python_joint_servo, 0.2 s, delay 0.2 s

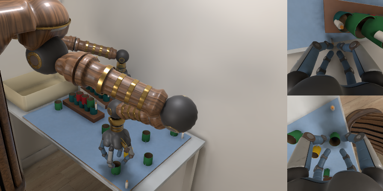R joints 74 82 -140 137 44 -66 -35, 341 -308 91, 0 0 -100, -38 93 0, 55, tips 0 -37 179, 37 0 179, 0 38 179, -37 0 179. L joints 20 65 -93 65 54 -81 2, 816 127 97, 14 21 -97, -66 75 6, 21, tips 0 21 179, 20 0 178, 0 -20 178, -20 0 178. Torso joints 449. Base. Camera -380 -985 1021, 69 52 -50, 63 -77 7
right.servo_j([1.296, 1.426, -2.438, 2.392, 0.772, -1.149, -0.614])
right.gripper.move(0.055)
right.move_thumb(0.000, -0.037, 0.179)
right.move_index(0.037, 0.000, 0.179)
right.move_middle(0.000, 0.038, 0.179)
right.move_ring(-0.037, 0.000, 0.179)
left.servo_j([0.351, 1.139, -1.619, 1.137, 0.938, -1.415, 0.033])
left.gripper.move(0.021)
left.move_thumb(0.000, 0.021, 0.179)
left.move_index(0.020, 0.000, 0.178)
left.move_middle(0.000, -0.020, 0.178)
left.move_ring(-0.020, 0.000, 0.178)
torso.move(0.449)
base.move(0.000, 0.000, 0.000)

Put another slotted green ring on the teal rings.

right.servo_j([1.296, 1.426, -2.438, 2.392, 0.772, -1.150, -0.614])
right.move_thumb(0.000, -0.037, 0.178)
left.servo_j([0.300, 1.118, -1.623, 1.045, 0.927, -1.399, 0.009])
left.move_thumb(0.000, 0.020, 0.179)
left.move_middle(0.000, -0.019, 0.179)
left.move_ring(-0.020, 0.000, 0.179)
